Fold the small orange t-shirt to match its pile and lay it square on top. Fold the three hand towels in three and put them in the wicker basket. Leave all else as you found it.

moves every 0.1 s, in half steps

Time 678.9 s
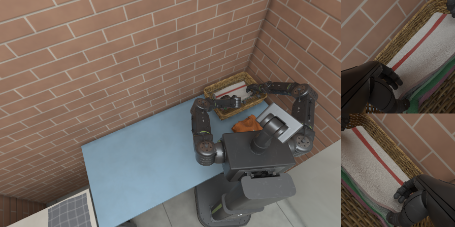C558 R628811482496600506446493584028t513519605i517560606m503559605r490560602l477562592e659721406 L579811460498600507527507404028t513481604i518440605m503440605r490440602l477439591e522741405

L499502498
hold
hold
R499496494 L501494493
R502488490 L503488488
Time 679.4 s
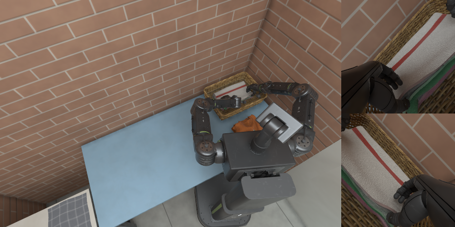C558 R628811481496600506446493584028t513519605i517560606m503559605r490560602l477562592e659721406 L580811459498600507527507404028t513481604i518440605m503440605r490440602l477439591e522741405

R504476489 L505476487503502501500
R502466490503500501500 L503468488
R500462491504498503500 L502462490505502502500
R500458496506500504500 L499460494507504501500e492472506
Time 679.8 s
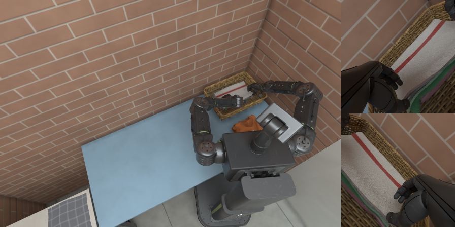C558 R629805480496600508446491584028t513519605i517560606m503559605r490560602l477562592e662717405 L581805458498600509526509404028t513481604i518440605m503440605r490440602l477439591e521738405

R498460496506500504500 L498460496507504501500e494468507
R499462498506500504500 L497462499507504501500e494458507
R499468498 L497468499505502502500e501460506
R497474499504500503500 L497476499505502502500e504464505
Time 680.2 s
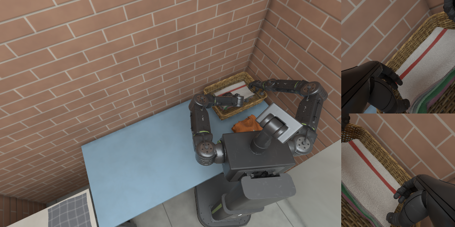C558 R629799480494599511446487583028t513519605i517560606m503559605r490560602l477562592e665713402 L580799458497599513524513404028t513481604i518440605m503440605r490440602l477439591e520732406

L499486498
hold
hold
R499500498
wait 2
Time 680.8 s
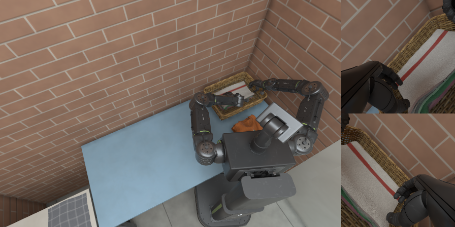C558 R628797480493599511447487583028t513519605i517560606m503559605r490560602l477562592e666712402 L581797458496599514523514404028t513481604i518440605m503440605r490440602l477439591e520730407

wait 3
R499500498
hold
hold
R499494498 L496496497
R499482498e500486500 L496482497e500480500
R496464497e500468500 L496464497e500460500
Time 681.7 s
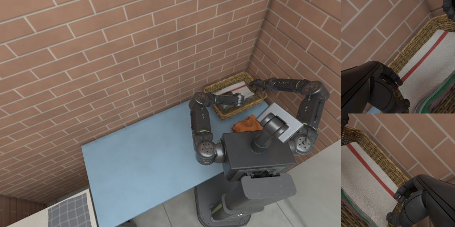C558 R629796481493599511447486583028t513519605i517560606m503559605r490560602l477562592e666711402 L580796458497599514523514404028t513481604i518440605m503440605r490440602l477439591e520729407

R496448497e498450501 L499446498e500446500
R498438496e496440502 L498440496e500440500
R498438496e496440502 L498440496e500440500
R498448496e496448502 L496450497e502446499
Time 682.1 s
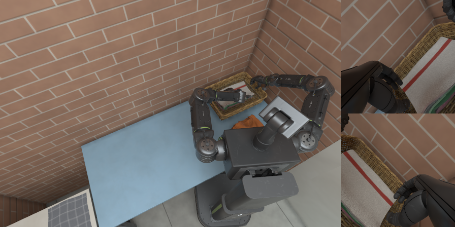C558 R629785480493599512447486583028t513519605i517560606m503559605r490560602l477562592e666702402 L580785458497599514523514404028t513481604i518440605m503440605r490440602l477439591e520719407

R497466499e497464504 L499466498e503460501
R497484499e496480502 L499484498
hold
hold
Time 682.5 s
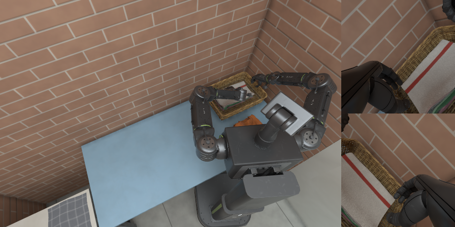C558 R629782480493599511447487583028t513519605i517560606m503559605r490560602l477562592e666697402 L580783458496599514523514404028t513481604i518440605m503440605r490440602l477439591e520715407

hold
R498498496
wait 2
B493499503
B481498508
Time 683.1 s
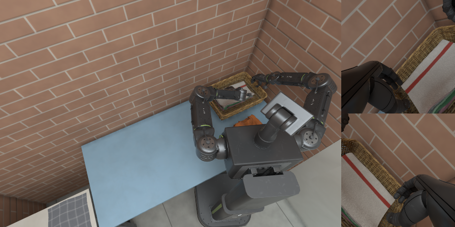C558 R628783480493599511446487583028t513519605i517560606m503559605r490560602l477562592e666697401 L580783458496599514523514404028t513481604i518440605m503440605r490440602l477439591e520715406

B468497515
B456497520
B446495524
B440494527
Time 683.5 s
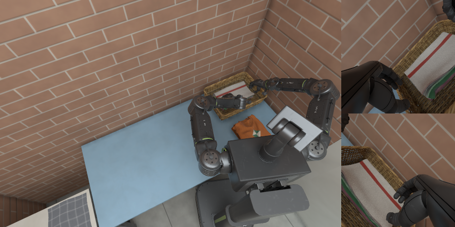C558 R622782465492599511442486580028t513519605i517560606m503559605r490560602l477562592e665696388 L575782440496599514529514405028t513481604i518440605m503440605r490440602l477439591e517714385

B437494529
B437494529
B439494527
B445494525
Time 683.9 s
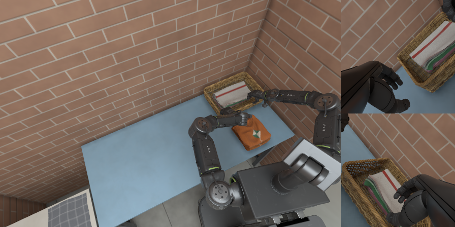C558 R614782442491599510435486575028t513519605i517560606m503559605r490560602l477562592e662697370 L569782413495599513537514408028t513481604i518440605m503440605r490440602l477439591e517715354

B453495521
B464497516
B477498510
B490499505
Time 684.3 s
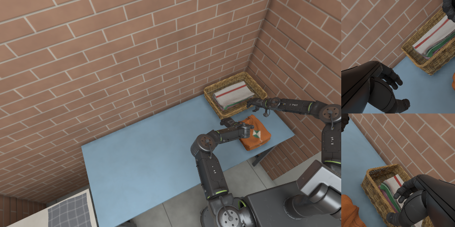C558 R611782427491599510432486572028t513519605i517560606m503559605r490560602l477562592e662697358 L568782396494599513541515410028t513481604i518440605m503440605r490440602l477439591e518715335

hold
hold
hold
hold
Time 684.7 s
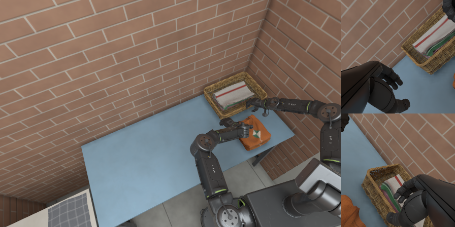C558 R610783429491599510432487572028t513519605i517560606m503559605r490560602l477562592e662697358 L567783397494599513541514410028t513481604i518440605m503440605r490440602l477439591e518715334

hold
hold
hold
hold
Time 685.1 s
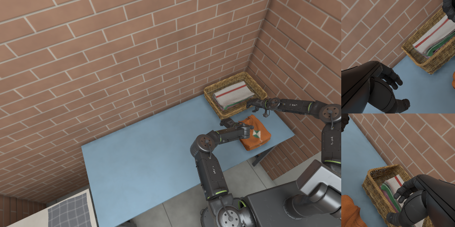C558 R610782428491599510432486572028t513519605i517560606m503559605r490560602l477562592e662697358 L567782396494599513541514410028t513481604i518440605m503440605r490440602l477439591e518715334

R491500486501496502500t500495500i500505500m500505500r500505500l500505500 L486500489500502500500t500506500i500494500m500494500r500494500l500494500
R481496469502492504500t500490500i500510500m500511500r500511500l500510500 L473496475502506499500t500511500i500488500m500488500r500488500l500488500
R469492448504486505500t500485500i500515500m500516500r500515500l500514499 L454494458503510501500t500516500i500484500m500484500r500486501l500485499
R460490435505482506500t500482500i500517500m500518500r500518500l500515497 L437492446503514501500t500518500i500483500m500482500r500484500l500485497e423472477
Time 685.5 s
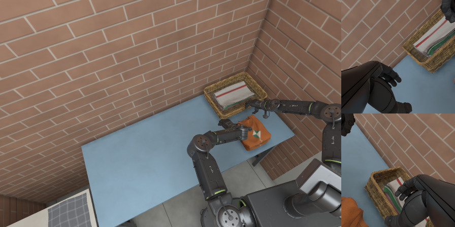C558 R608782424489599510429485569046t512510605i518569606m503569605r490570603l476572592e664696357 L564782394494599514539515409048t513491605i518430605m503430605r490430602l476428592e512714333

R454490426506480508500t500483500i500514500m500516500r500516499l500513496 L427492439503516501500t500516500m500485500r500484500l500488496e421454473
R451492424505478511500i500510500 L425492438502516499500i500492500e420448467
R451492424505478511500i500506499l500504498 L425492438502516499500i500495500l500496498e416456458
R453494423505478511500r500502500 L426494437500516500500
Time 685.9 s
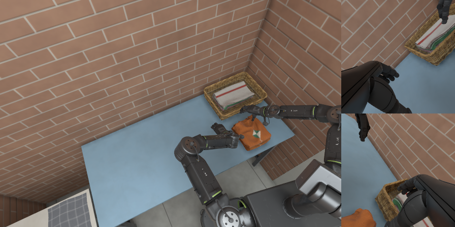C558 R599780412482598512422479559078t512494605i518585606m503585606r490585602l476584588e669697355 L551780384496599517530517406079t513507604i518416606m503415605r489414602l476416588e498706328

R451492424504478509500t500499500i500501500 L424494436501516502500
R451492424505478511500 L424494436501516502500
R451492424504476509500 L424492436503518501500
R451492424505478511500 L424494436503518501500
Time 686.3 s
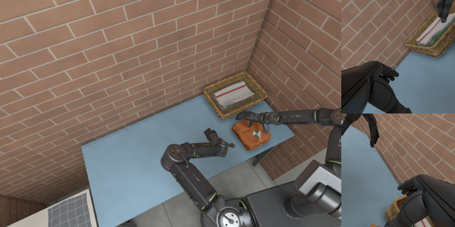C558 R591779399476596513417472548080t512493604i518586605m503585605r490586602l476585587e673699353 L539779374497598518520519404079t513507604i518415605m503415605r490414602l476415587e483704317

R451492424505478511500 L426492437503516501500
R454494425505478511500 L427494439501516502500e420510401
R456494430504478509500 L433494441500516500500e425518392
R460494435504480509500 L437496446500514500500e434522392
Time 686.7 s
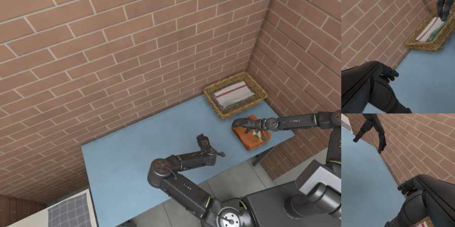C558 R583777387469594512413466536080t512493604i518586605m503585605r490586602l476585587e674702353 L526777364498598520510520403079t513507604i518415606m503415605r490414602l476415587e469705301

R468496446503484507500 L448496456502510499500e453520405
R477496460503488505500 L461498468503508501500
R486498476 L477498480
L491500491
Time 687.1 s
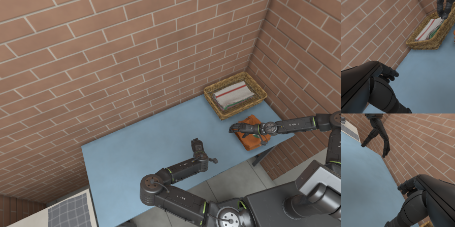C558 R578776379465593511411463528080t512493604i518586605m503585605r490586602l476585587e674704353 L519776358499598521505521402079t513507604i518415606m503415605r490414602l476415587e462708287

hold
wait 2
R501502497
hold
hold
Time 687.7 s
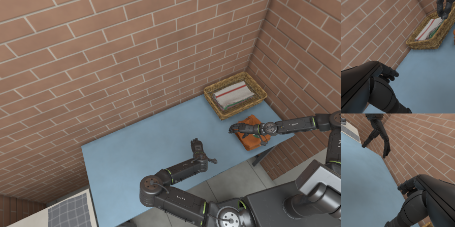C558 R577776379465593511411463528080t512493604i518586605m503585605r490586602l476585587e674704353 L518776357499598521505521402079t513507604i518415606m503415605r490414602l476415587e462708287

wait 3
R502502499 L504502498
R502504499
hold
hold
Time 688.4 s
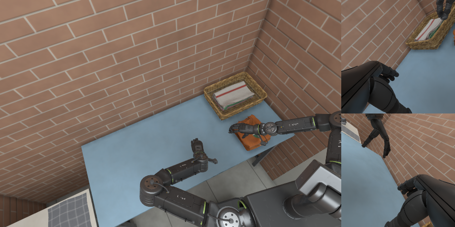C558 R578777379465593511411463528080t512493604i518586605m503585605r490586602l476585587e674704353 L519776358499598521505521402079t513507604i518415606m503415605r490414602l476415587e462708287

hold
hold
hold
hold
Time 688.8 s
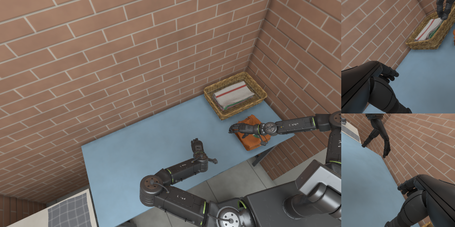C558 R578777379465593511411463528080t512493604i518586605m503585605r490586602l476585587e674705353 L519776358499598521505521402079t513507604i518415606m503415605r490414602l476415587e462708287

hold
hold
hold
hold
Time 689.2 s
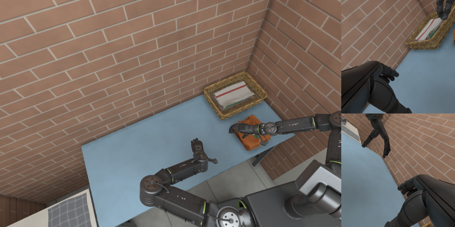C558 R578777379465593511411463528080t512493604i518586605m503585605r490586602l476585587e674705353 L519776358499598521505521402079t513507604i518415606m503415605r490414602l476415587e462708287

done
